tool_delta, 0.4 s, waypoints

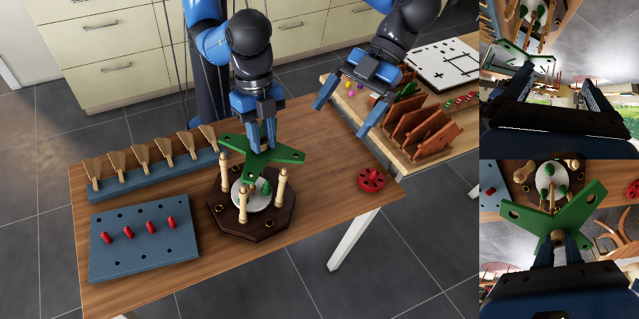R 45 502 429, 14 94 -30, 89 1 45, 24. L 192 437 438, -51 72 -47, 68 0 -73, 94. Base. Camera 1512, -1 79 61, 100 1 0

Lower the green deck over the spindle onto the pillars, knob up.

R524497501500500500477 B500500500
